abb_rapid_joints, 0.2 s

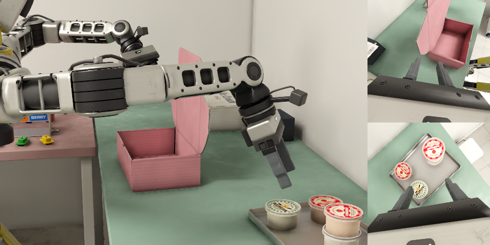R joints 112 60 -113 80 -99 72 -126, 561 -455 135, 37 -23 -90, -55 -84 -1, 81. L joints 112 67 -109 99 136 -54 -67, 486 209 188, 25 -72 -64, -97 -17 -19, 41. Torso joints 340. Base. Camera 31 -1383 519, 31 91 -26, 95 -33 0
T_ROB_R: MoveAbsJ [111.7,60.5,-112.5,79.9,-99.4,72.4,-126.1], vmax, fine, tool0;
T_ROB_R: g_MoveTo 80.7;
T_ROB_L: MoveAbsJ [112.3,67.0,-109.0,99.1,136.0,-54.4,-67.0], vmax, fine, tool0;
T_ROB_L: g_MoveTo 40.8;
Set_torso [339.9];
Set_base [0.0,0.0,0.0];

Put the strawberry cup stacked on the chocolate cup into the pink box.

T_ROB_R: MoveAbsJ [108.1,53.4,-111.7,62.0,-96.0,71.1,-132.2], vmax, fine, tool0;
T_ROB_R: g_MoveTo 85.7;
T_ROB_L: MoveAbsJ [109.5,60.7,-107.0,89.2,142.5,-59.9,-79.6], vmax, fine, tool0;
Set_base [-0.1,0.0,0.0];
